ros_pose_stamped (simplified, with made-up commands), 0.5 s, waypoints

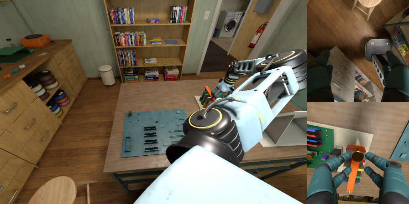R 77 -765 157, 7 -5 -100, 64 77 1, 30, tips 19 -23 131, 19 23 131, -19 23 131, -19 -23 131. L 299 357 230, 0 0 -100, 0 -100 0, 112, tips 19 66 131, 19 -66 131, -19 -66 131, -19 66 131. Base. Head -55 44. Camera 98 -68 660, 41 -59 -70, -82 -57 0
right_pose: {position: {x: 0.0765, y: -0.7648, z: 0.1571}, orientation: {x: 0.341, y: 0.939, z: -0.012, w: 0.040}}
right_gripper: {position: 0.0297}
right_thumb: {thumb_x: 0.0186, thumb_y: -0.0229, thumb_z: 0.1307}
right_index: {index_x: 0.0186, index_y: 0.0230, index_z: 0.1308}
right_middle: {middle_x: -0.0186, middle_y: 0.0229, middle_z: 0.1312}
right_ring: {ring_x: -0.0186, ring_y: -0.0226, ring_z: 0.1309}
left_pose: {position: {x: 0.2990, y: 0.3567, z: 0.2305}, orientation: {x: -1.000, y: 0.000, z: -0.001, w: 0.001}}
left_gripper: {position: 0.1117}
left_thumb: {thumb_x: 0.0186, thumb_y: 0.0661, thumb_z: 0.1310}
left_index: {index_x: 0.0186, index_y: -0.0661, index_z: 0.1310}
left_middle: {middle_x: -0.0186, middle_y: -0.0661, middle_z: 0.1310}
left_ring: {ring_x: -0.0186, ring_y: 0.0661, ring_z: 0.1310}
base: {forward: 0.0000, left: 0.0000, turn_left: 0.000}
head: {pan: -0.958, tilt: 0.769}

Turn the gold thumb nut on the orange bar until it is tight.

right_pose: {position: {x: 0.0778, y: -0.7438, z: 0.1573}, orientation: {x: -0.288, y: 0.957, z: 0.015, w: 0.040}}
right_gripper: {position: 0.0298}
right_thumb: {thumb_x: 0.0186, thumb_y: -0.0225, thumb_z: 0.1315}
right_index: {index_x: 0.0186, index_y: 0.0224, index_z: 0.1305}
right_middle: {middle_x: -0.0186, middle_y: 0.0228, middle_z: 0.1309}
right_ring: {ring_x: -0.0186, ring_y: -0.0226, ring_z: 0.1308}
left_pose: {position: {x: 0.2991, y: 0.3566, z: 0.2304}, orientation: {x: -1.000, y: 0.000, z: -0.002, w: 0.000}}
base: {forward: 0.0000, left: -0.0001, turn_left: 0.000}
